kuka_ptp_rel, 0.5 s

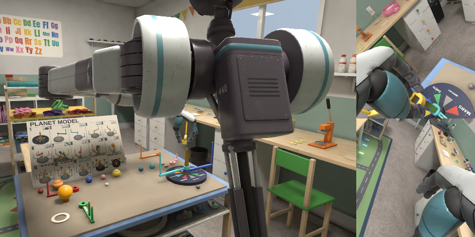R joints 98 54 -62 82 -117 70 -155, 885 -411 351, 1 0 -100, 100 0 1, 119, tips 21 -14 152, 30 130 154, 6 130 155. L joints 103 36 -93 113 95 -52 -26, 558 -66 201, 0 1 -100, 12 99 1, 21, tips 21 -34 153, 33 -75 155, 8 -76 154. Torso joints 486. Camera -546 316 536, 94 -29 -20, -29 -96 3

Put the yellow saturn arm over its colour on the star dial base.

R: PTP_REL {A1 -0.14, A2 -0.06, A3 -0.01, A4 -0.40, A5 0.14, A6 -0.23, A7 -0.29}
L: PTP_REL {A1 -0.18, A2 -2.35, A3 0.51, A4 -2.24, A5 2.69, A6 -1.54, A7 -4.33}
L: GRIP(6.1)
